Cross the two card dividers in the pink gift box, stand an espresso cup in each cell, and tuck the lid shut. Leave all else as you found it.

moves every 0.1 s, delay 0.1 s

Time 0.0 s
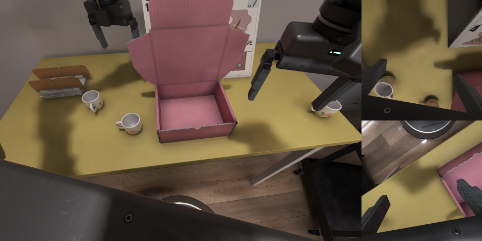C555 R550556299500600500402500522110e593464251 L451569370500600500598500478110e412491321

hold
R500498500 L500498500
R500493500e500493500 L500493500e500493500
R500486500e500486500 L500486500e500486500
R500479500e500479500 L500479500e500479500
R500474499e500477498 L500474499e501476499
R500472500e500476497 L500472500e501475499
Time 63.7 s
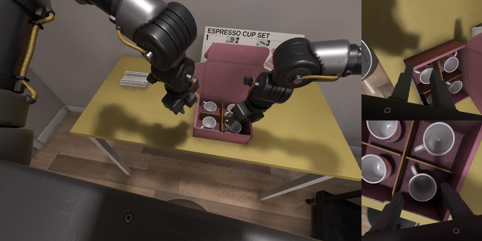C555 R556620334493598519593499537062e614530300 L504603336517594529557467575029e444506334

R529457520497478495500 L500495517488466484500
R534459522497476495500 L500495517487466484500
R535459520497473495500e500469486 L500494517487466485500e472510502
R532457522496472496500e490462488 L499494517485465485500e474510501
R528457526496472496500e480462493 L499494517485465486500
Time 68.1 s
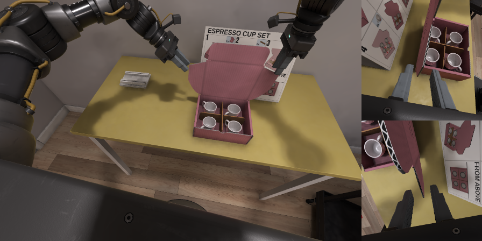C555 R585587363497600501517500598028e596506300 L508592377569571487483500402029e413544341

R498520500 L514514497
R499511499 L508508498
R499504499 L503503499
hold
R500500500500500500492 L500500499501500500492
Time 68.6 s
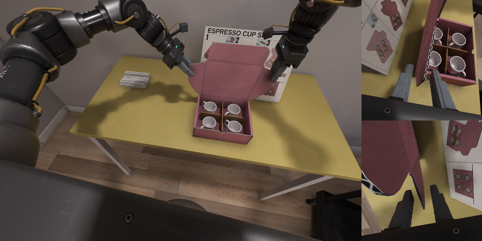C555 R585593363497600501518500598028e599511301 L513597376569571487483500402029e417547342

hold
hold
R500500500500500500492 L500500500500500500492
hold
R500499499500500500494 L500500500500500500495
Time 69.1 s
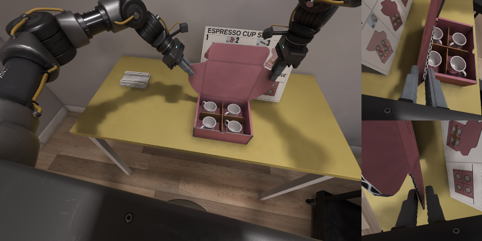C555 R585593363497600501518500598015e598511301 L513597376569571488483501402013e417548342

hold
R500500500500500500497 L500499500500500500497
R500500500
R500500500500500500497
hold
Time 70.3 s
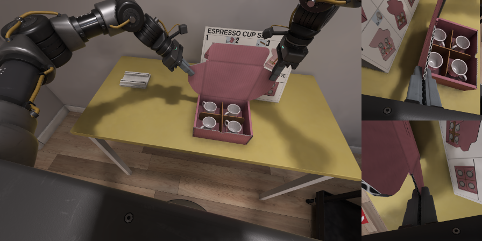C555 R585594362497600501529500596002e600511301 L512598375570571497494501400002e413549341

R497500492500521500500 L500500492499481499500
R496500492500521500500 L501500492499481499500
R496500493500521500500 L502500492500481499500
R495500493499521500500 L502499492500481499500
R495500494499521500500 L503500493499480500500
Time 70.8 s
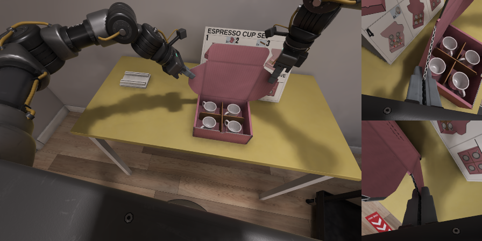C555 R583594358497600503559499580002e604512299 L513597371568571519526501404002e407553340

R495500494499521500500e501498498 L504500493499481500500
R494500494499520500500e499495497 L504500493500481500500e512493504
R494500494500521500500e499496498 L504500492500481500500
R493500495499521500500e499499500 L505500493500481500500
R493500495499521500500e498498500 L505500494499483500534
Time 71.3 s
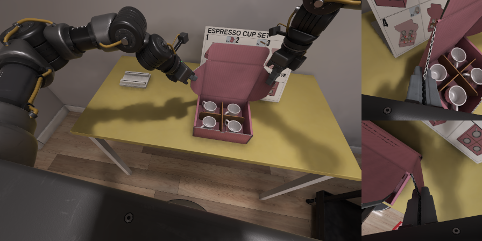C555 R580593356498600503583500556002e606511298 L514597368559570540556500417002e411551341

R493500496499520500500 L504499496500488500500
R493500496500520499500
R492500497500521499500e496498501
R491500497500521500500e495495501 L501501498
R491501496501520500500e498496499 L507501490
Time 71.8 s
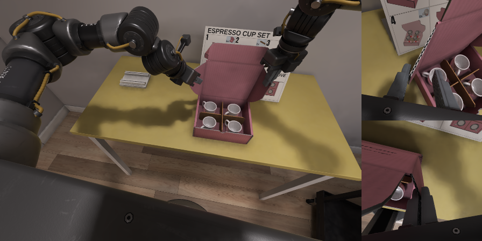C555 R577593354499600504597500525002e605511298 L515597367553570548567500426037e418548343

R491501494503520500500 L513502481
R491503492505520500500 L516502477500503500500
R491503492506520500500 L514503479500506500500
R491503492506517500500 L511503484500507500500
R491503494506513500500 L508502489499506500500
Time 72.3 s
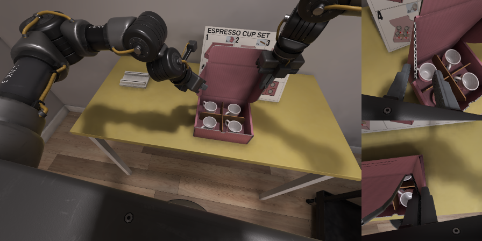C555 R573594351502599511600499491002e607510296 L520598359554570546564501423037e423548344

R493503495505510500500 L507502491499505500500
R494504494506508500500 L506503491500505500500
R495507489511505499500 L503506487500508499500
R495511484515502497500 L499509483500512500500
R495514481518500496500 L496512481500514500500
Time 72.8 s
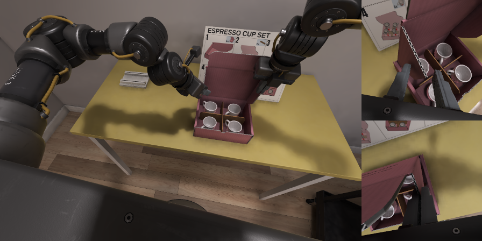C555 R570596347505597525597501476002e612512294 L522600353559570540556500417037e423550344

R495515481518499496500 L495513481500515500500
R496517481519499496500 L495515482500515499500
R496516484517499497500e492506508 L494513484500514500500
R497512489512499498500 L490503487500509500500
L485490491500505499494
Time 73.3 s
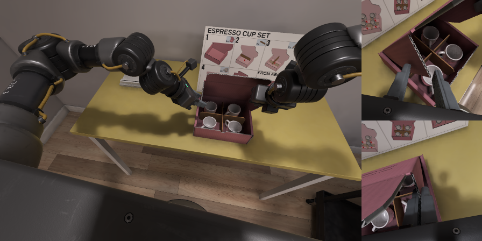C555 R569603339510584554597504476002e614515294 L520606345566571526536501407037e414559341

L479482495502503497500
L476482497504505495500
L481484500506508492500
L490487502508511489500
L498489503510512488500e469521482
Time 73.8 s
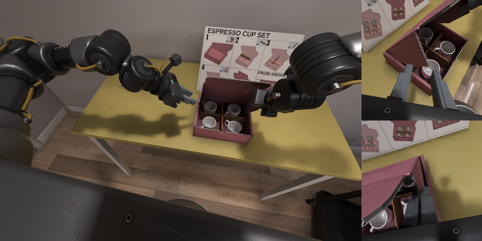C555 R569604338510583555597503477002e613515295 L511599343574564523527504404031e400559337

L501489503510512487500e474520482
L502488502510512487500
L501488502510512487500
L501489501511512487500
L501489502511512487500
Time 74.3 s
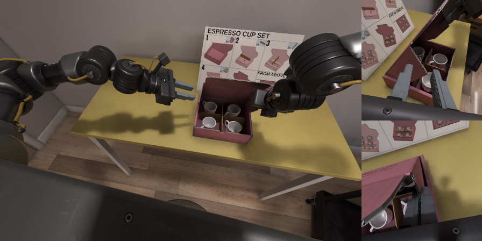C555 R569604338510583555597503477002e613515295 L511593344589543516509516402031e388569329

L501489501511512487500
L500489501510512488500
L500489500510512487500
L501488501510512487500
L501487501510511487500
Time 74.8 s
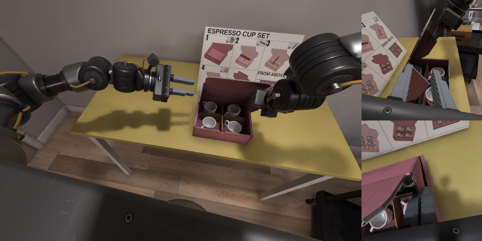C555 R569604338510583555597503477002e613515295 L511588345598522503495533406031e384576323

L502485501510511488500
L503484501510511488500
L504483501509511489500
L503486500507509491500
L503488500505506494500
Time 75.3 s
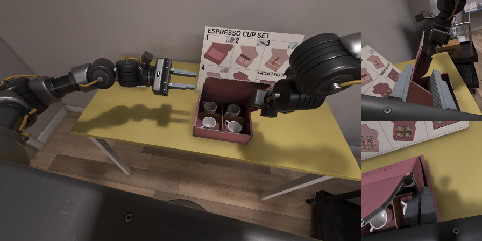C555 R569604338510583555597503477002e613515295 L512581345599504486486550414031e386579323

L502494500502503497500
hold
hold
L500500500500500500500
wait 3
L500501500
hold
hold
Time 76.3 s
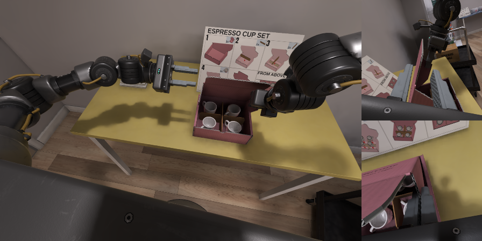C555 R569604338510583555597503477002e613515295 L513578345598500482485553417031e388580325

hold
L508500500
L516500499500501500500
L523500497
L524500497
L522500497
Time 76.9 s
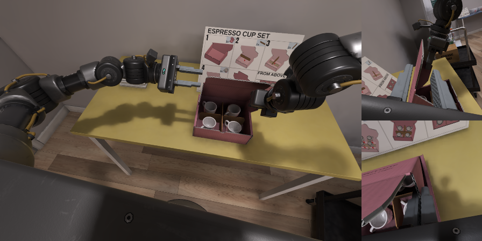C555 R569604338510583555597503477002e613515295 L518579345598500481484553417031e392581327

L517500497
L509500498
hold
L500499500
L500499500500500500492
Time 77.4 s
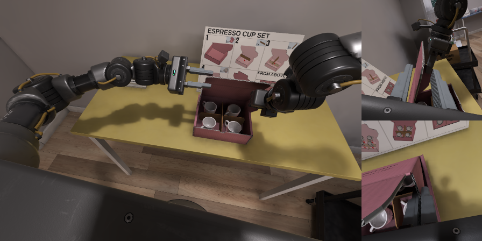C555 R569604338510583555597503477002e613515295 L525579344598500481484553417031e397582329

hold
hold
hold
L500500501500500500492
hold
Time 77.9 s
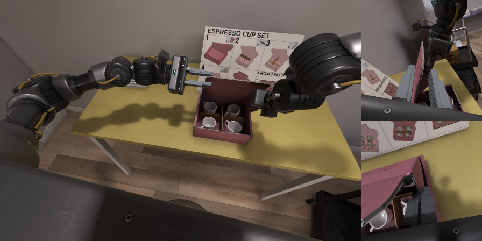C555 R569604338510583555597503477002e613515295 L525579344598500481484553417016e398582329

L500500500500500500494
hold
L500500500500500500497
hold
R500501500499500500518 L500501500500500500497
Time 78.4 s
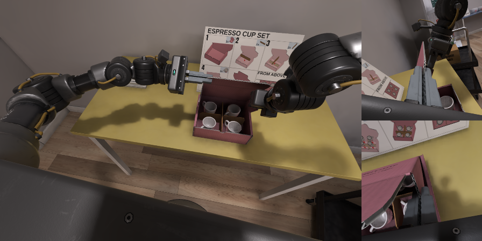C555 R569604338510583555597503477002e613515295 L525578344598500481484553417003e398582329

hold
hold
R499500500
R499498499
R499490494
R500481487e498476489
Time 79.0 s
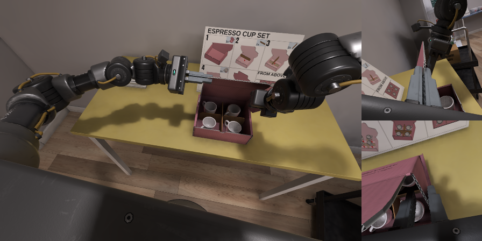C555 R569605338510583555597503477020e613515295 L525578344598500481484553417002e398582329

R511475481496500501500e510468475 Le499498501
R524477477492500501500e527473464 L500502499501500500500
R532485478486499503500e539488460 L499505495507500499500
R532494479482499503530e539499465 L499510488515500497500
R521499479480499504500e524502477 L496516481520500496500
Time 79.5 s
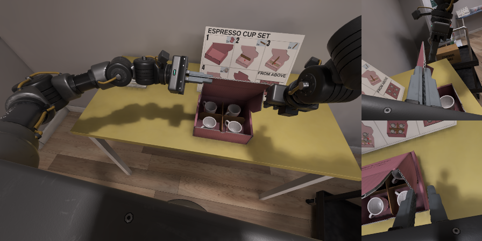C555 R576595330509588547597503477020e621505284 L525579343598500481485556419002e397581330

R507500477479498503500 L495522476522500496500
R495500477479498503500 L494528472522500496500
R490500476479498503500 L494533470522500496500
R486500476479499503500 L494539471522500496500
R484500476479499503500 L494542472522501496500
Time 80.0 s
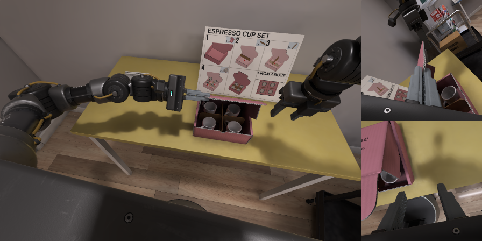C555 R579595319502599515598501480050e626505278 L523589332598500482489581443002e393586325

R478499477479499503500 L495545475522501496500
R472499479480499504500 L496544479522500496500
R460498483483499503500e470499524 L497541484521500496500
R449498489487499502500e463498527 L498536488521500496500e501513492
R443497496492499501500e458498528 L498529492522500496500
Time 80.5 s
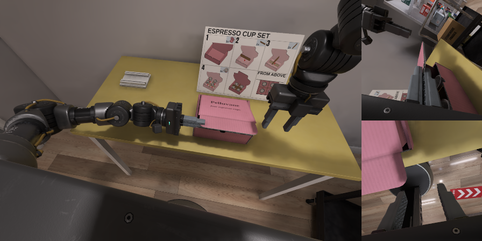C555 R567594308497598482598500481050e617504286 L520609320598500482496597476002e391596317

R445498500e460500525 L499522495522500496500
R456498501498500501500e468500518 L500513499522500496500
R470499500 L500505501522500496500
R485499500 L501498503522500496500
L501493506523500495500
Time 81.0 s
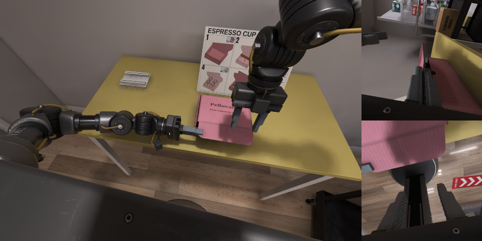C555 R544593307496597474598499482050e600504296 L520618318598500482502599511002e392599316

L502489508523500495500
R500500500 L502486511523500495500
L503485513522500495500
L503486514522500495500
L503488514522500495500
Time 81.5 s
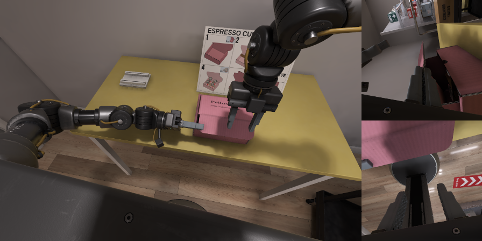C555 R543593307496597474598500482050e599504297 L521614323598500481508589546002e392595319

L503490514523500495500
L503494513523500495500
L502497510521500496510
L501500506514500497500
hold
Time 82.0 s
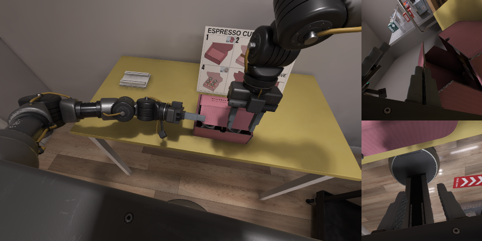C555 R543593307495597474598500482050e599504297 L522610329598500481514566574005e394592322

hold
L500501500
L500498497
L499494493500499500528e496495500
L498492490
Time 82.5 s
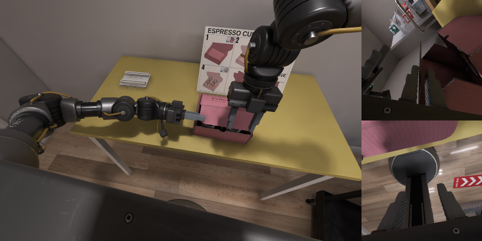C555 R543593307496597475598500482050e599504297 L522609329598500481515561577012e394592323

L498491488
L498491488
L498491489500500500518
L498493492
L498497496
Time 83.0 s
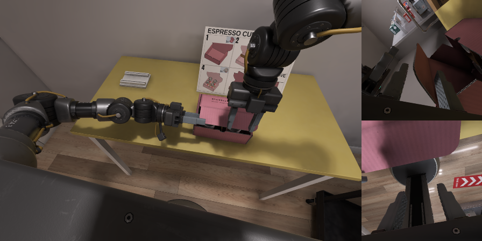C555 R543593307495597474598500482050e599504297 L521606324598500482514561578044e392590322

L493499501
L485500503
L476500505
L472500504
L475500504
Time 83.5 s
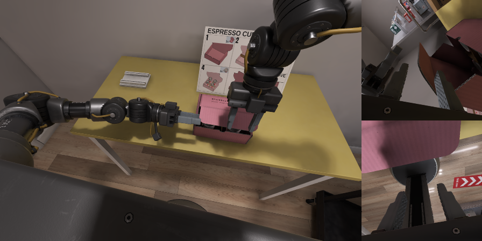C555 R543593307495597475598500482050e599504297 L516605324598500482514561578044e387588320

L482500503
L491500502
hold
hold
hold
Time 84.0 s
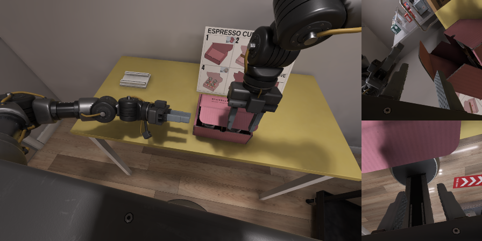C555 R543593307495597475598500482050e599504297 L508605326598500482514561578044e381586317

L504499510500501502540
L508499522500502504540
L514498538500502507540
L518500546500503510540
L521501552501503512540
L523503552501503513540e540474533
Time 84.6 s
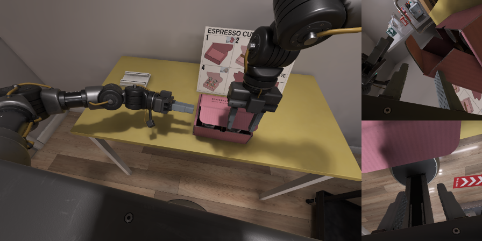C555 R543593307496597475598500482050e599504297 L513605338597508479512563577044e388582324

L527502551500503513534
L531500548500503512500
L535500545500502511500
L536503541501502511500
L534514529501502510500
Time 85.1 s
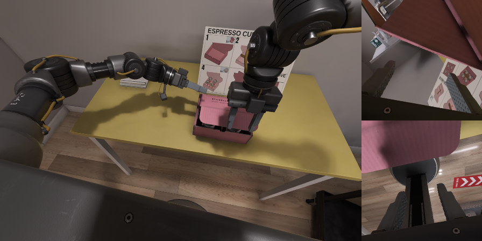C555 R543593307496597475598500482050e599504297 L526605361593526473504564577084e411571338

R500502500 L528528514501501509500
R500511501503500500500 L516537500
R498522502506501499500 L505534495500500503500
R499531505507501498500 L498528494500500501500
R500533508505501499500 L498519495
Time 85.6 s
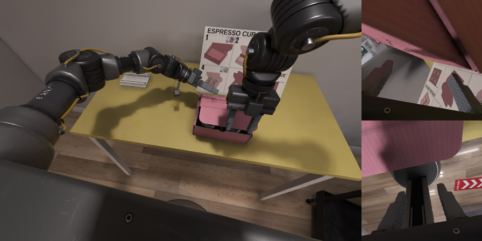C555 R543597308496597478598500481050e599506298 L537617368588537472498564577091e430570342

R502531510 L499512497
R502526510
R502522510
R502520510
R502519512
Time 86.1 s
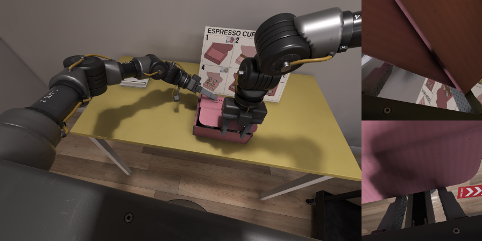C555 R543611312497598482598500481050e598516304 L537622367588537472498564577091e430573341

R503518515
R503516518
R503513520
R503509521e494503503
R503506520502501500500
